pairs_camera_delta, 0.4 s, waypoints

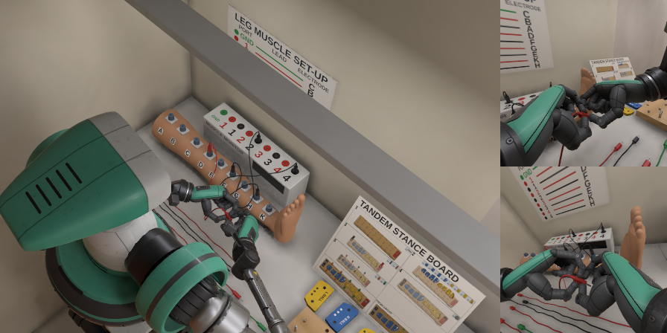R -62 153 1642, -61 -17 78, 71 -55 44, 3, tips 18 33 106, 18 58 109, 7 45 63, -10 43 56, -22 41 51. L -59 150 1638, 53 78 34, -83 56 2, 1, tips 18 -34 106, 20 -56 108, 7 -43 71, -10 -40 63, -21 -39 56. Base. Camera 2420, 6 -58 -81

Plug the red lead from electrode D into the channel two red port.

R: position x=+18 y=+5 z=-22 rotation rx=-0.3 ry=+0.1 rz=+0.0 grip=+9 thumb thumb_x=-1 thumb_y=-6 thumb_z=+0 index index_x=-1 index_y=+7 index_z=-1 middle middle_x=+0 middle_y=-2 middle_z=+8 ring ring_x=+0 ring_y=-3 ring_z=+5 little little_x=+0 little_y=-2 little_z=+5 | L: position x=+1 y=+1 z=+0 rotation rx=-0.1 ry=-0.1 rz=+0.7 grip=-1 thumb thumb_x=+0 thumb_y=-4 thumb_z=-2 index index_x=+0 index_y=+5 index_z=-2 middle middle_x=+0 middle_y=+0 middle_z=-5 ring ring_x=+0 ring_y=+0 ring_z=-4 little little_x=+0 little_y=+0 little_z=-3 | base forward=+0 left=+0 turn_left=+0.0
